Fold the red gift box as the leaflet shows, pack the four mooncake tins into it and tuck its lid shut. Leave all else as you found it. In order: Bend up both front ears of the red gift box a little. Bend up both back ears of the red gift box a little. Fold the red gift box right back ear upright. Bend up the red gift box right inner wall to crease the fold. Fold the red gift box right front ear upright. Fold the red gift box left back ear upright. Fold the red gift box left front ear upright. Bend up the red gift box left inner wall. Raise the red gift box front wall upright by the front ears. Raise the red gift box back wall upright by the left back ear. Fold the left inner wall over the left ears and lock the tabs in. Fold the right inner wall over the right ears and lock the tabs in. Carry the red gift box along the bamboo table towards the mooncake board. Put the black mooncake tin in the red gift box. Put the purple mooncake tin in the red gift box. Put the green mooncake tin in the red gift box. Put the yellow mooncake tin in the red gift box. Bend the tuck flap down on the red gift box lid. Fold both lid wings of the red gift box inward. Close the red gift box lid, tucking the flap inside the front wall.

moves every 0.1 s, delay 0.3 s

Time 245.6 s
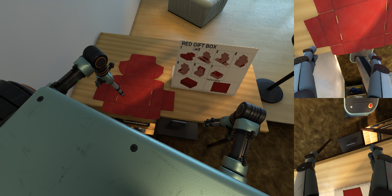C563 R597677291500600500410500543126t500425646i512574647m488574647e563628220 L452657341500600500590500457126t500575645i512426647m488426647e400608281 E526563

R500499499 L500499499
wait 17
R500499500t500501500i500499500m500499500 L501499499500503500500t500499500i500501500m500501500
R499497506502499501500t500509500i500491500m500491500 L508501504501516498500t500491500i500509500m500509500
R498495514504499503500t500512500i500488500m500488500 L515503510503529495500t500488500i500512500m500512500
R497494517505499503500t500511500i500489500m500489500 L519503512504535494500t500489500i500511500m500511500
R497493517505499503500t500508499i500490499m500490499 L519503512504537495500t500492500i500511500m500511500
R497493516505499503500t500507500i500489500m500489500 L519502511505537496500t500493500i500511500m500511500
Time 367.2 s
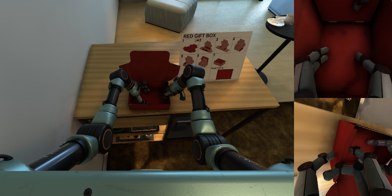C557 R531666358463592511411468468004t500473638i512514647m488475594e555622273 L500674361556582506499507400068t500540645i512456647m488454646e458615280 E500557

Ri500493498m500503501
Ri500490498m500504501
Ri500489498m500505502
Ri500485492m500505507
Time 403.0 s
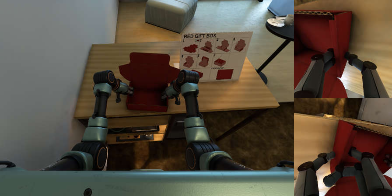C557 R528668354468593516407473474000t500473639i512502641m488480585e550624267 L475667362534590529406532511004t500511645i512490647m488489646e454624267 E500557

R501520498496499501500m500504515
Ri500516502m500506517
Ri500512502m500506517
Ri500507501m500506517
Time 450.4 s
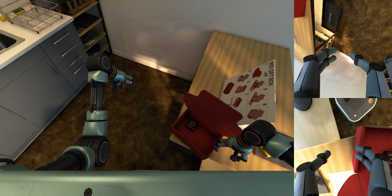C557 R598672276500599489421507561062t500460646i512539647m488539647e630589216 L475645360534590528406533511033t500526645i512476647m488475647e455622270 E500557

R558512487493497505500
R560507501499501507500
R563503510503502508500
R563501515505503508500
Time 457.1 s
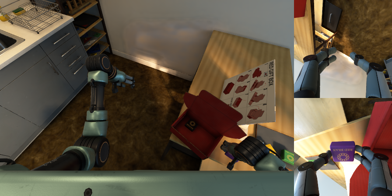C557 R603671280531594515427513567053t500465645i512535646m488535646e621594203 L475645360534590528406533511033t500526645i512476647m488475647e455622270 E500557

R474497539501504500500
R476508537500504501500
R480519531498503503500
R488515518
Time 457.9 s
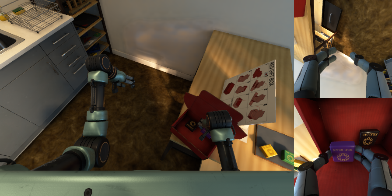C557 R583674307525595515431507572053t500465645i512535646m488535646e573629218 L475645360534590528406533511033t500526645i512476647m488475647e455622269 E500557

R499499499
R499501499
R500514499
R501528498
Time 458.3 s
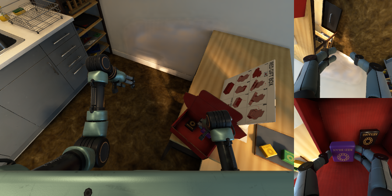C557 R583674307525595516431506572053t500465645i512535646m488535646e573629219 L475645360534590528406533511033t500526645i512476647m488475647e455622270 E500557

R501532498
R500529499
R499520499
R499512499
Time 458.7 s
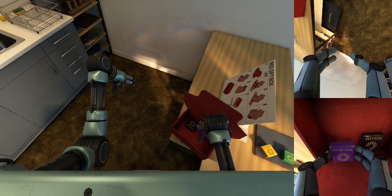C557 R583682307525596515431507572053t500465645i512535646m488535646e572629218 L475645360534590528406533511033t500526645i512476647m488475647e455622270 E500557

R499506499
R500502499
hold
R500500499
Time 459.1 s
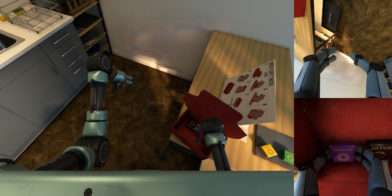C557 R583691306525596515431507572053t500465645i512535646m488535646e570629218 L475645360534590528406533511033t500526645i512476647m488475647e455622270 E500557

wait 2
Rt500507499i500495499m500495499
Rt500501500i500499500m500499500
Rt500499500i500501500m500501500
Rt500497500i500503500m500503500
Rt500497500i500504500m500504500
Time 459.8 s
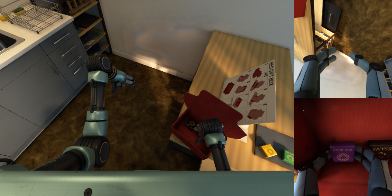C557 R583691307525596516431506572053t500465645i512535646m488535646e570629218 L475645360534590528406533511033t500526645i512476647m488475647e455622270 E500557

Rm500503500
Ri500504501m500501500
Ri500504501
R500496500i500505501
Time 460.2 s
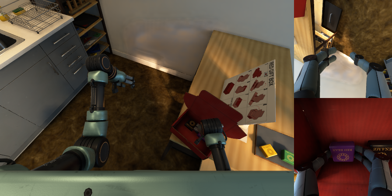C557 R583691307525596516431506572059t500461646i512536646m488538646e570629218 L475645360534590528406533511033t500526645i512476647m488475647e455622270 E500557

R500490499
R500480500t500499500i500502500
R500468499i500499500
R500455498499501500500
R500445496497500502500
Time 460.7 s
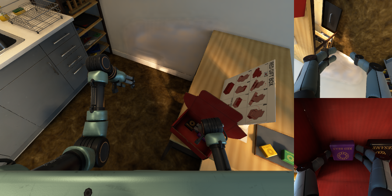C557 R583689307525596516431506572062t500460646i512540647m488539646e571629218 L475645360534590528406533511033t500526645i512476647m488475647e455622270 E500557

R504450486494499505500
R510475466489497507500
R515495450485495508500
R517508443483495508500
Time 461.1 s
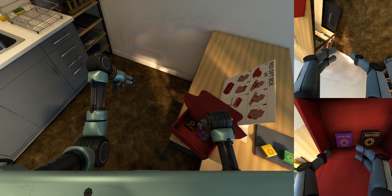C557 R583671306524596514431507572062t500460646i512540647m488539646e575629220 L475645360534590528406533511033t500526645i512476647m488475647e455622270 E500557

R517514441483495508500
R516515441483495509500
R519514449485496509500
R527514460487497507500
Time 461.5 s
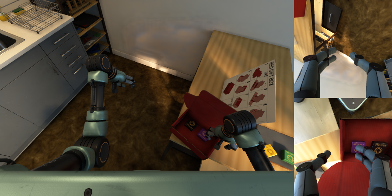C557 R588666287513599496425513565062t500460646i512540647m488539646e604616214 L475645360534590528406533511033t500526645i512476647m488475647e455622270 E500557

R535514468488497507500
R545513479490499507500
R555511490492500506500
R559509499495500505500
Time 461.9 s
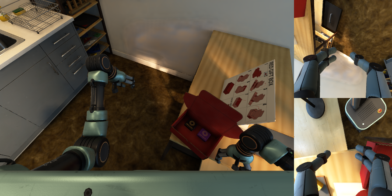C557 R598673265503597474419517557062t500460646i512540647m488539646e629589213 L475645360534590528406533511033t500526645i512476647m488475647e455622270 E500557

R558507506499500505500
R556505514505500504500
R553504522509499502500
R553503527512499501500
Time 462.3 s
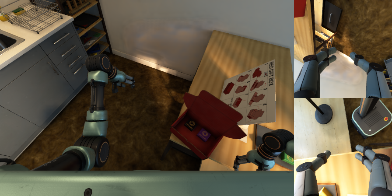C557 R620678259494592462417516554062t500460646i512540647m488539646e638570224 L475645360534590528406533511033t500526645i512476647m488475647e455622270 E500557

R552502527513500501500
R554500526513500500500
R554499522512499499500
R553492512511500495500
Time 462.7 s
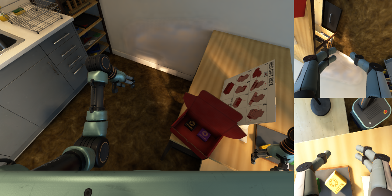C557 R645681269489596473416506554062t500460646i512540647m488539646e638572226 L475645360534590528406533511033t500526645i512476647m488475647e455622270 E500557

R553486503510501491500
R551485497510501486500
R542490494509501484500
R525493495506500488500
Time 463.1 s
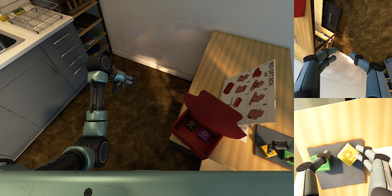C557 R669680279491599491417497555062t500460646i512540647m488539646e636579228 L475645360534590528406533511033t500526645i512476647m488475647e454622270 E500557

R507497498
hold
hold
hold
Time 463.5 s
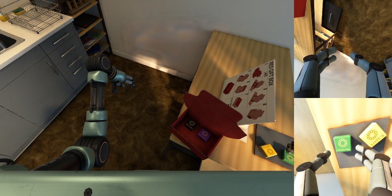C557 R688676278510599503417506556062t500460646i512540647m488539646e639569229 L475645360534590528406533511033t500526645i512476647m488475647e454622270 E500557

hold
hold
hold
R499498498
R499498497
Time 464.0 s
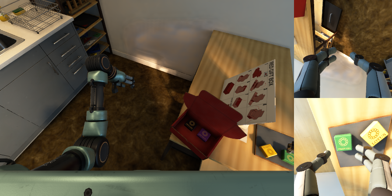C557 R688676278510599503417507556062t500460646i512540647m488539646e639569229 L475645360534590528406533511033t500526645i512476647m488475647e454622270 E500557

hold
hold
hold
R499509496500496500500t500498500i500502500m500503500
R498521494500493500500
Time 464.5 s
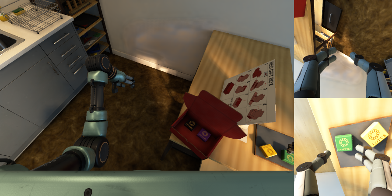C557 R688676278510599503417507556062t500460646i512540647m488539646e639569229 L475645360534590528406533511033t500526645i512476647m488475647e454622270 E500557

R497527495500495500500t500498500
R499524498500498499500
R499518499
R498510499
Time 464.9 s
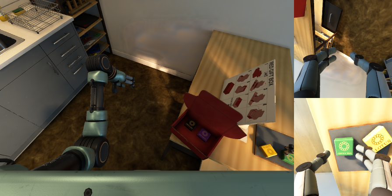C557 R688682276510599504414506551065t500459646i512541647m488541646e637577227 L475645360534590528406533511033t500526645i512476647m488475647e454622270 E500557

R498505499
hold
hold
hold
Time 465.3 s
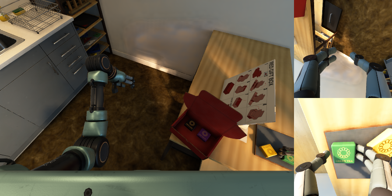C557 R688690276510599504414507550066t500458646i512541647m488541646e632588229 L475645360534590528406533511033t500526645i512476647m488475647e454622270 E500557

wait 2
R500498500
hold
R499498500
hold
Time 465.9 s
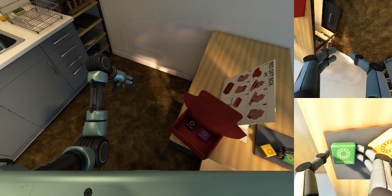C557 R688690276510599504414507550066t500458646i512541647m488541646e632589229 L475645360534590528406533511033t500526645i512476647m488475647e454622270 E500557

hold
Rt500504500i500496500m500496500
Rt500512500i500488500m500488500
Rt500512500m500488500
Rt500512500i500488500m500488500
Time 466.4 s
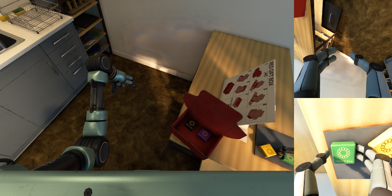C557 R688690277510599504414507550066t500458646i512541647m488541646e632589229 L475645360534590528406533511033t500526645i512476647m488475647e454622270 E500557

Rt500503499i500499499m500499500
Rt500508498i500496499m500496499
Rt500512497i500493498m500493498
Rt500512497i500491498m500492498
R499497499t500512497i500490498m500490498
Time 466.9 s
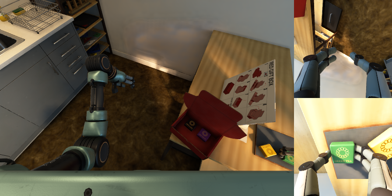C557 R688690277510599504414507550055t500463646i512535647m488535647e632589229 L475645360534590528406533511033t500526645i512476647m488475647e455622270 E500557

R499492499
R498484499t500512498
R493469501497501500500
R484460505493503501500
R464479508491505500500
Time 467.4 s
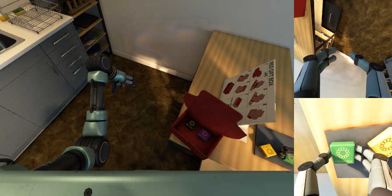C557 R688688277510599504414507550053t500465645i512535647m488535646e632588229 L475645360534590528406533511033t500526645i512476647m488475647e454622270 E500557

R449504508491506498500
R444508502494503495500
R442503495498499493500
R438500489499497492500
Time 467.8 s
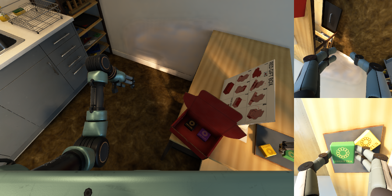C557 R677679279511599493417513553053t500465645i512535647m488535646e638572229 L475645360534590528406533511033t500526645i512476647m488475647e454622270 E500557

R437498487499497493500
R439495487500500493500
R441492488502503494500
R442487489504507495500
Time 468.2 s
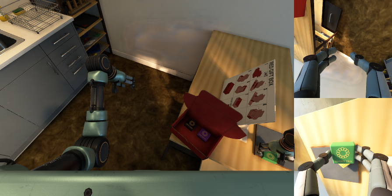C557 R652681277522597489418525551053t500465645i512535647m488535646e639567228 L475645360534590528406533511033t500526645i512476647m488475647e454622270 E500557

R442484488505510497500
R445484490505511498500
R448485492505511498500
R450487501505508500500
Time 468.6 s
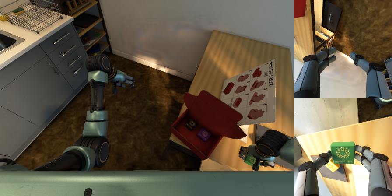C557 R626677272530595491424530557053t500465645i512535647m488535646e637573221 L475645360534590528406533511033t500526645i512476647m488475647e455622270 E500557

R452488511505505503500
R452489522505503506500
R453490531505501508500
R454491535506499510500
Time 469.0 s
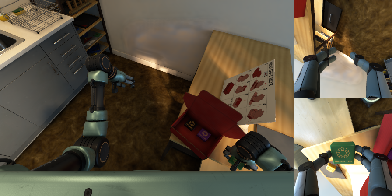C557 R604671271530595494433525570053t500465645i512535647m488535646e623594206 L475645360534590528406533511033t500526645i512476647m488475647e455622270 E500557

R455492536506499510500
R461502531504499508500
R467518526500499505500
R478522516497500502500
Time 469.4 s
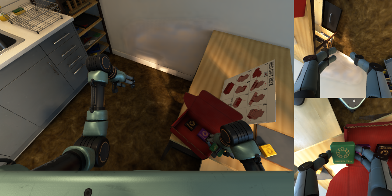C557 R584667285517598502431511572053t500465645i512535647m488535646e595618206 L475645360534590528406533511033t500526645i512476647m488475647e455622270 E500557

R489511506
hold
hold
hold
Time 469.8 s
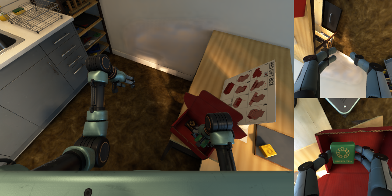C557 R572674295511599501430507571053t500465645i512535647m488535646e570629216 L475645360534590528406533511033t500526645i512476647m488475647e456622270 E500557

hold
R500499500
R499508499
R499523496
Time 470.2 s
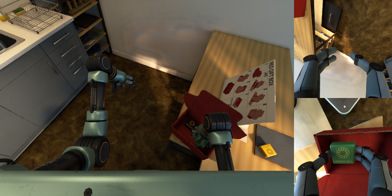C557 R571674295511599501430507572053t500465645i512535647m488535646e568629216 L475645360534590528406533511033t500526645i512476647m488475647e455622270 E500557

R499532495500499500500
R499530497
R499524498
R499515499
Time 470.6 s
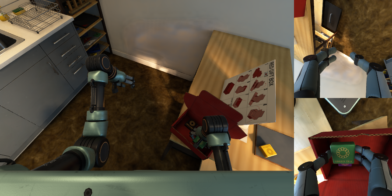C557 R571681294511599501430507571053t500465645i512535647m488535646e568629215 L475645360534590528406533511033t500526645i512476647m488475647e455622270 E500557

R500509499
R500504499
hold
hold
